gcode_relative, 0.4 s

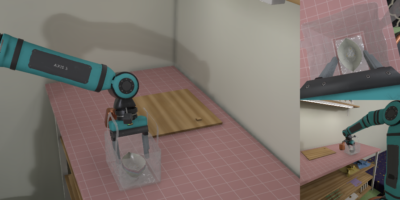R 606 -329 54, -9 -36 -93, -97 25 0, 80. Camera 53 -1253 790, 50 74 -45, 83 -56 0

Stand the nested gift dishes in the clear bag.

G91 G1 X11.5 Y46.0 Z67.8
